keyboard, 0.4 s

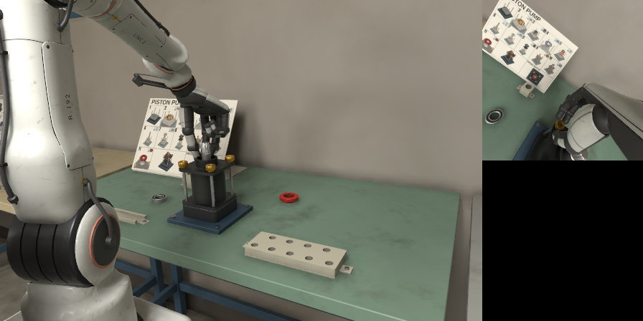R -122 262 1013, -1 100 -2, 52 2 85, 25, tips 21 43 177, 33 90 178, 9 89 178, -14 57 94, -30 56 84. Base. Camera 432, -2 28 96, 100 5 0

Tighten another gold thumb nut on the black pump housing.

> d2 x8 thumb 0 4 0 middle 0 1 0
